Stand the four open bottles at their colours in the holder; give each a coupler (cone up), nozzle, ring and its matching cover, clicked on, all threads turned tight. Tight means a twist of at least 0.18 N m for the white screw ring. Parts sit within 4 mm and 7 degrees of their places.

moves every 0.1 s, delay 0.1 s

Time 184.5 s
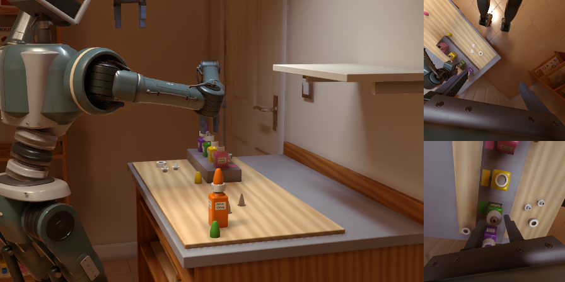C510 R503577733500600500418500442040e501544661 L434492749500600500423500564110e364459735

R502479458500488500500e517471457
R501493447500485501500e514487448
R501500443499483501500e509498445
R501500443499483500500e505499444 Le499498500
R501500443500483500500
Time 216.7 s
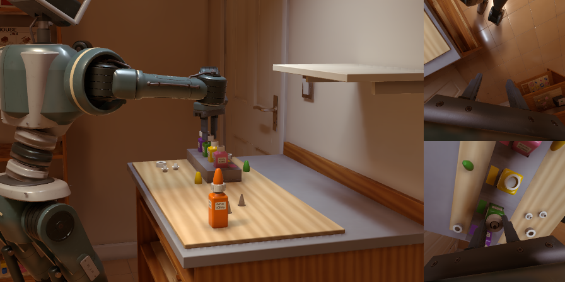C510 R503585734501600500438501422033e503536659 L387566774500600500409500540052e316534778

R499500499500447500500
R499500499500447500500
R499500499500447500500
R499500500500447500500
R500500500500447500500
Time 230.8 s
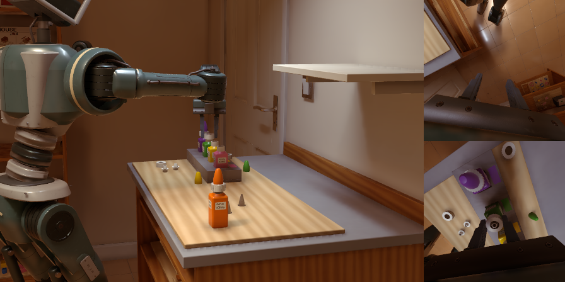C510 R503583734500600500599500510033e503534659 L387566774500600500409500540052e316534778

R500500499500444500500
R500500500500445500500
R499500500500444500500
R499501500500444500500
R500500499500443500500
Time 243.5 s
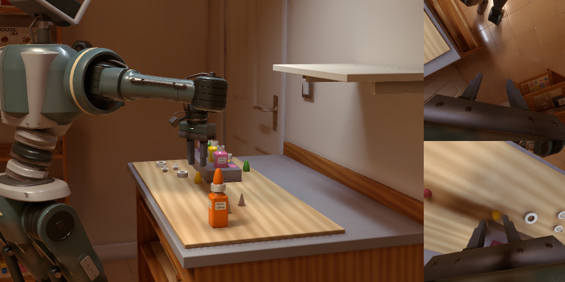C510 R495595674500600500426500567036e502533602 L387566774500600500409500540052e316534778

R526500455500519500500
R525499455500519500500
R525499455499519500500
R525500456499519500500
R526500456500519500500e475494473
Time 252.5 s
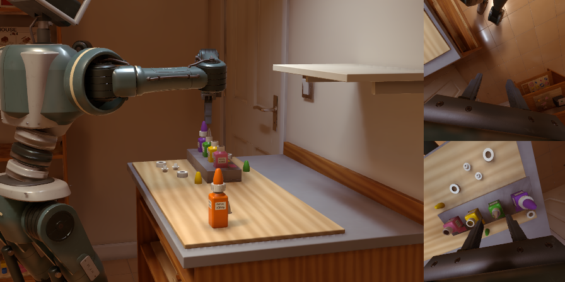C510 R501568732500600500494500600050e504526658 L387566774500600500409500540052e316534778

R478516462500488500500
R479528464500489501500
R480535467499489501500
R480536469499490500500e503513475
R481536470500490500500e502512474
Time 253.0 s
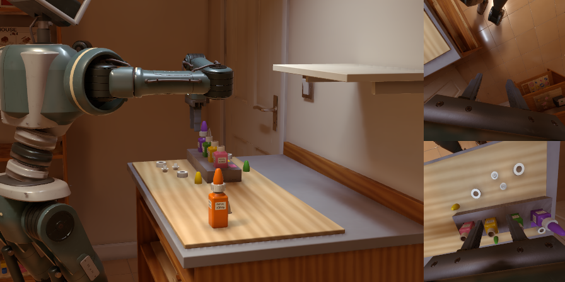C510 R490576714500600500474500597050e508530642 L387566774500600500409500540052e316534778

R482537471500491500500e501511476
R485540476500492501500e500513480
R488541482500494501500e499515485
R493535489e498515493
R497525495500499500500
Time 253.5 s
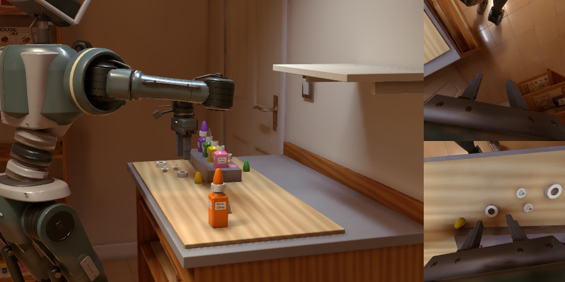C510 R482597700500600500460500591050e508537631 L387566774500600500409500540052e316534778

R499514499
hold
hold
hold
hold
R501506501
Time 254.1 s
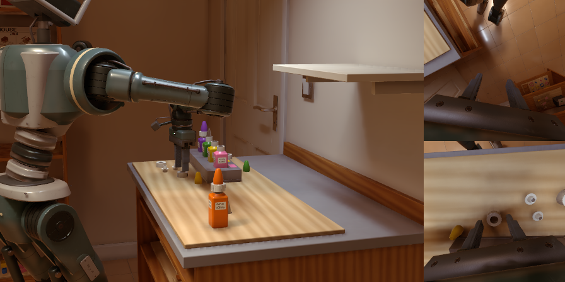C510 R481604699500600500459500591050e507540630 L387566774500600500409500540052e316534778

R502512501
R501514500
R500511499500500500478
R500506500
R500502500
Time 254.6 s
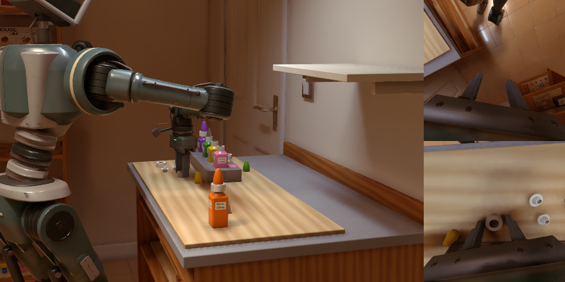C510 R481609699500600500459500591043e507542630 L387566774500600500409500540052e316534778

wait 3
R500501500500500500493
R500501500500500500504
hold
hold
R502487503500499500500
R505473508500497500500
R512463519500494500500
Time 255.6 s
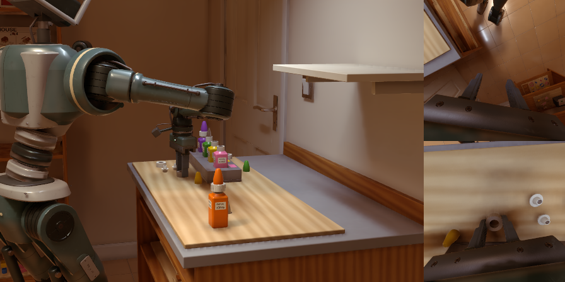C510 R482607700500600500458500591033e507542631 L387566774500600500409500540052e316534778

R517461528499491500500
R520459533500490500500
R520459533500489499500
R521458533500489499500
R521460534500489500500
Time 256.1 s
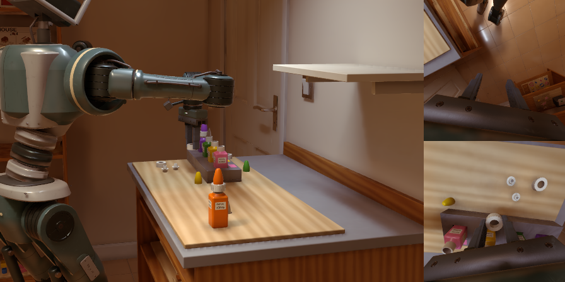C510 R490586713500600500444500583033e508534641 L387566774500600500409500540052e316534778

R522465537500489500500
R523473538500488499500
R519489530500490499500
R512503520501493499500
R506506509
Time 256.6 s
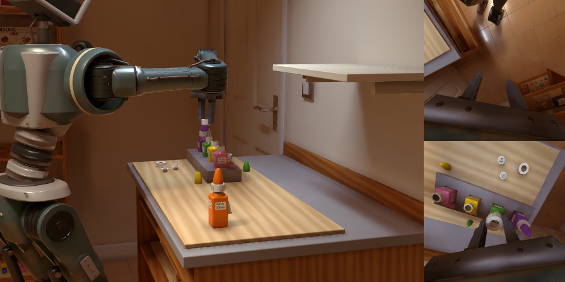C510 R501570732499600499429500570033e504527658 L387566774500600500409500540052e316534778

R502503503
hold
hold
hold
R500504500
R500509500
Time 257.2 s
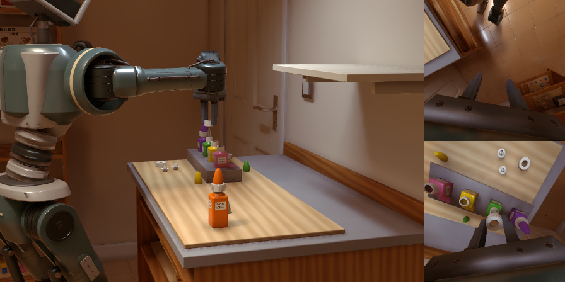C510 R503572734500600500427500568033e503527660 L387566774500600500409500540052e316534778

R500516500
R500520500
R500518500
R500514500
R500507500
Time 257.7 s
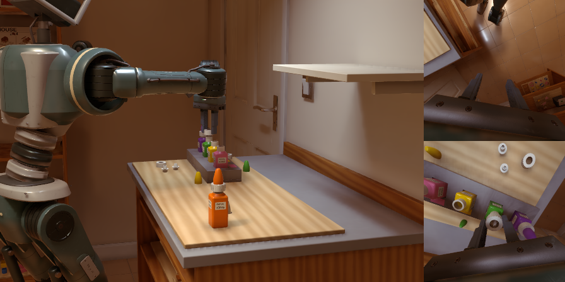C510 R503580734500600500427500568033e503531660 L387566774500600500409500540052e316534778

hold
R500500500
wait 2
R499501500
R499502500500501500500
R500503499500508500500
R500504499500518500500
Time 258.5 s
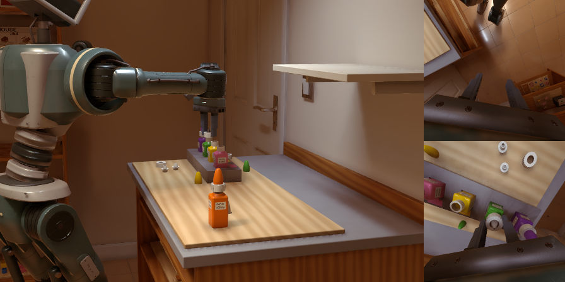C510 R503582734500600500427500569033e503532660 L387566774500600500409500540052e316534778

R500504500500531501500
R500504501500542501500
R500504500499548501500
R499504500499548501500
R498503499500548500500
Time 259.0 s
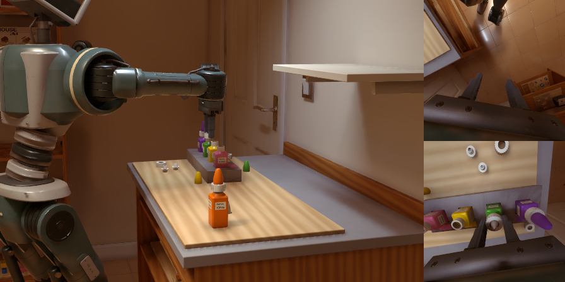C510 R503583734500600500478500598033e503533660 L387566774500600500409500540052e316534778

R498503498500548500500
R499503498500549501500
R501503498499549501500
R501503498499549501500
R501503498499549501500
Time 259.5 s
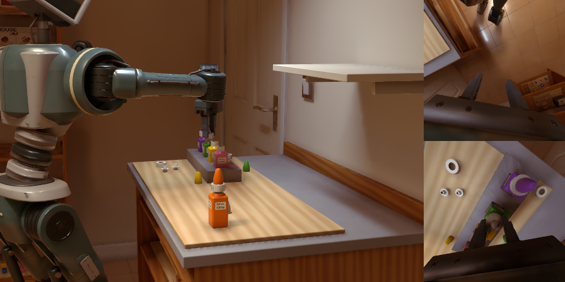C510 R503583734500600501561499579033e503534659 L387566774500600500409500540052e316534778

R501503498499549501500
R501503499499549501500
R500503500499549501500
R499503500499549501500
R498502499499548501500
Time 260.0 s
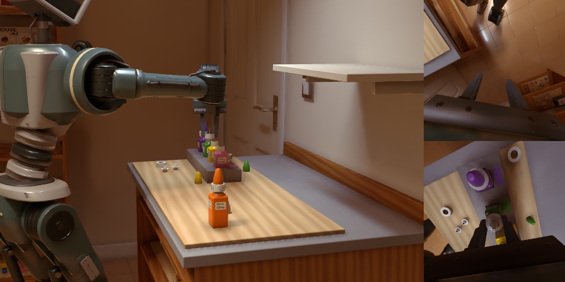C510 R503583734500600501600500502033e503535659 L387566774500600500409500540052e316534778

R497502499499549501500
R497502499499548502500
R497503498500549502500
R498502498500548502500
R499502498500548502500
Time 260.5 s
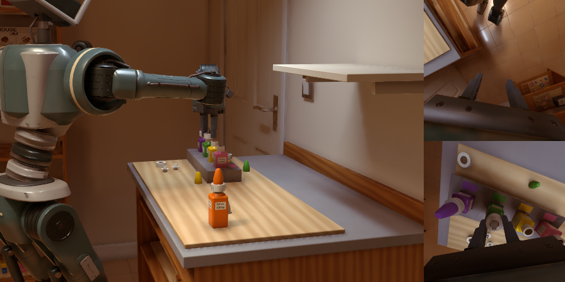C510 R503583734501600501565500424033e503536659 L387566774500600500409500540052e316534778

R500503499500549502500
R501503500499548501500
R501502501499549501500
R500502501499549501500
R500502501500549501500
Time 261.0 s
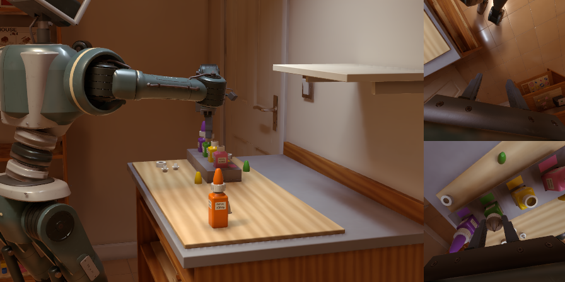C510 R503583734500600500483500402033e503537659 L387566774500600500409500540052e316534778

R499502500500549500500
R499502500500548500500
R500502500500548501500
R500502500500540501500
R500502500500522501500
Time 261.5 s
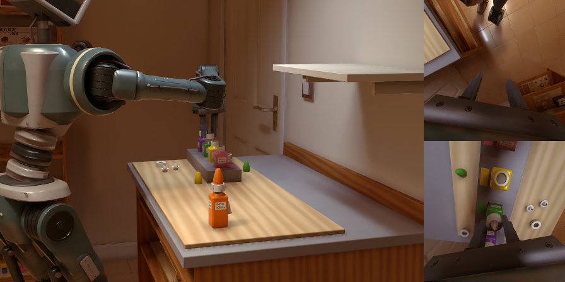C510 R503583734501600500413501450033e502539660 L387566774500600500409500540052e316534778

hold
hold
R499502500500477500511
R499502500500454500500
R499502500500444500500
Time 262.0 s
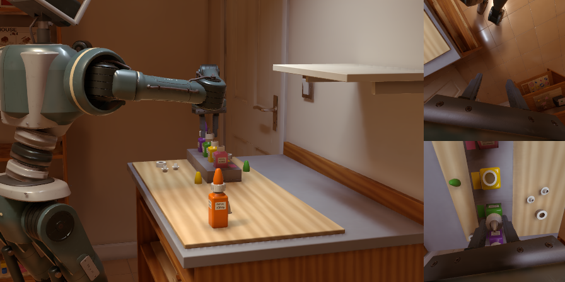C510 R503583734501600500410501457034e502539660 L387566774500600500409500540052e316534778

R501500499500444499500
R500500499500445499500
R500500499500444500500
R500500500500444500500
R501500500500444499500
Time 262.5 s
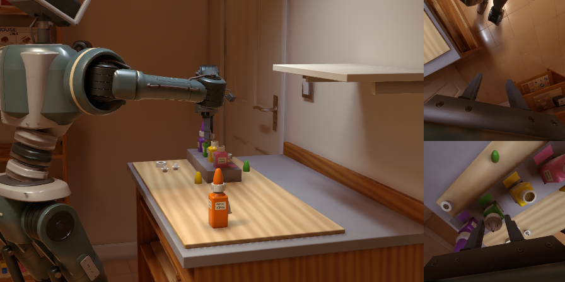C510 R502584734500600500490500401044e503538659 L387566774500600500409500540052e316534778

R500500500500444499500
R500500500500444499500
R500500500500443499500
R501500499500443500500
R501500499500444500500
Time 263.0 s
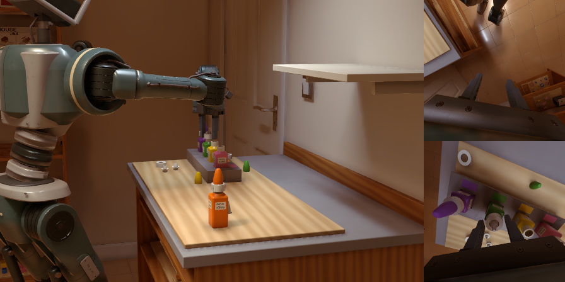C510 R503584734501600500580499440044e503536659 L387566774500600500409500540052e316534778

R501500500500444499500
R500500500500443499500
R500500501500443500500
R500500501500443500500
R500500501500444499500
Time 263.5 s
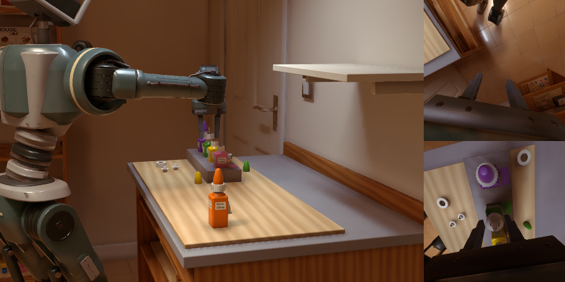C510 R503584733500600500593499538044e503535659 L387566774500600500409500540052e316534778

R500500500500444499500
R501500500500444499500
R501500500499444500500
R500500501499444500500
R499500501500444500500
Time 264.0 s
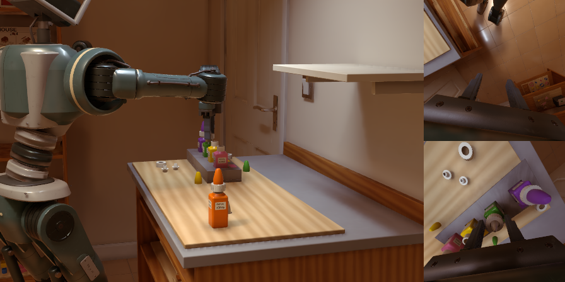C510 R503584734500600500515500599044e503534659 L387566774500600500409500540052e316534778

R499500500500444499500
R500500500500444499500
R500500500500444500500
R499500500500444500500
R500500500500448499484
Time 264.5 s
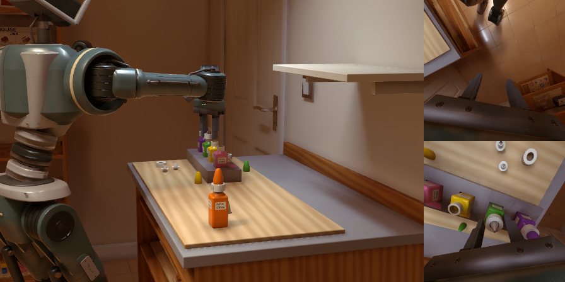C510 R503584734500600500423500564044e503534659 L387566774500600500409500540052e316534778

R500500501500469499500
R500500501500494500500
R500500500500523501500
R500500500500545501500
R500500500500554500493
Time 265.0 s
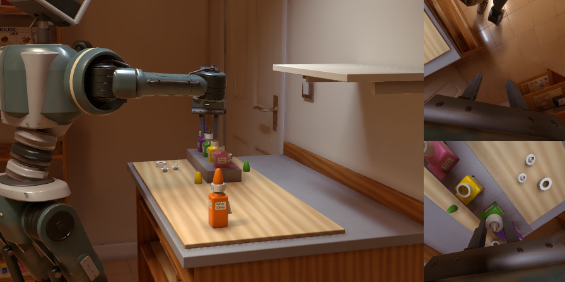C510 R503584734500600500406500534033e503533659 L387566774500600500409500540052e316534778

R500500500500555500504
R500500499500556501500
R500500499500557501500
R500500499500557501500
R500500499500556501500
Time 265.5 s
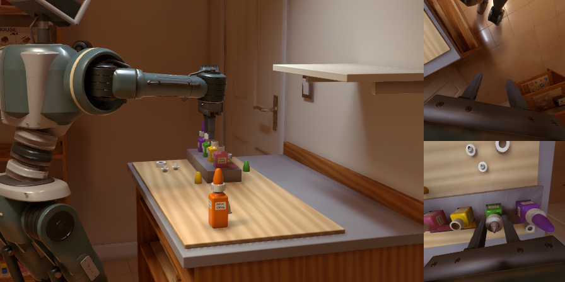C510 R503584734500600500479500598033e503534659 L387566774500600500409500540052e316534778

R500500499500556501500e500499500
R500500499500556501500
R500500499500556500500
R499500499500556500500
R499500499500556501500
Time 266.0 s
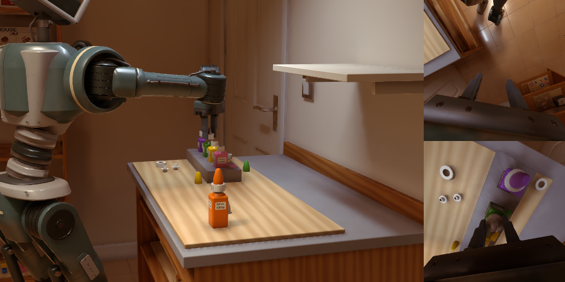C510 R503584734501600501573499568033e503535659 L387566774500600500409500540052e316533778

R500500499500555501500
R499500499499555501500
R499500499499556501500
R499500500500557501500
R499501500500557501500
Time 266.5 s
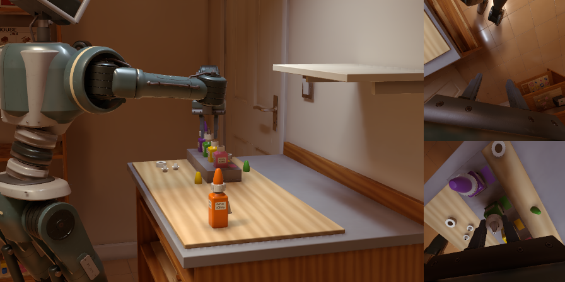C510 R503584734501600500599499484033e503536659 L387566774500600500409500540052e316533778

R499501500500556501500e500500502
R499501500500556500500
R499500500499556500500
R499501500500556501500
R500501500500556501500
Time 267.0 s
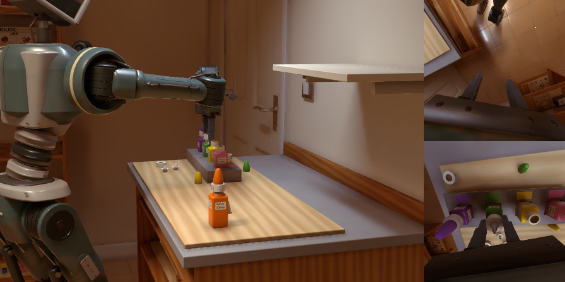C510 R503584734501600500527500404033e503537659 L387566774500600500409500540052e316533778

R500500500500557501500
R500500500500557501500
R500500500500557501500
R500500500500556501500
R500500500499552501500
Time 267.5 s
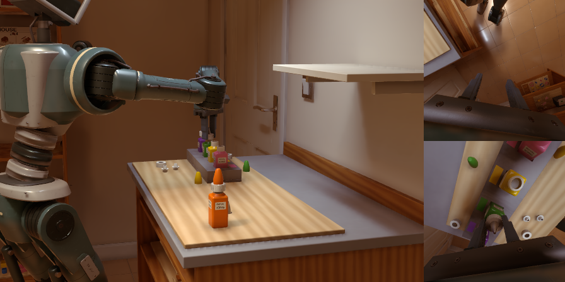C510 R503584734501600500432501427033e502539660 L387566774500600500409500540052e316533778

R500500500499534501500
hold
R500500500500502500500
hold
hold
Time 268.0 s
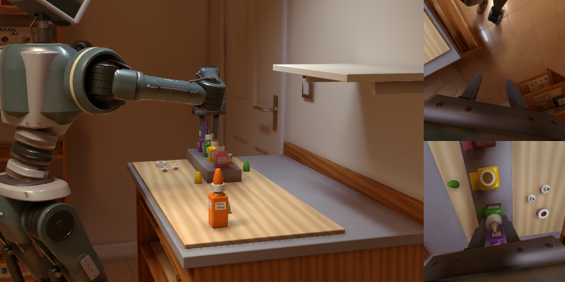C510 R503584734501600500405501469033e502540660 L387566774500600500409500540052e316533778

R499500499500477500510
R499500499500454500500
R500500499499444500500
R500500500499444499500
R499500500500444499500
